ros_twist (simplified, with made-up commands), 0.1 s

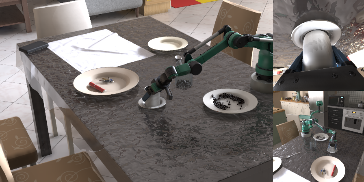R 517 -104 41, 22 -60 -77, 94 34 0, 62. Camera 1202 1375 884, -35 -82 -45, -91 41 -5

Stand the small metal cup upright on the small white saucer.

twist: {linear: {x: 0.000, y: 0.000, z: 0.000}, angular: {x: 0.00, y: 0.00, z: 0.00}}
gripper: {position: 0.076}
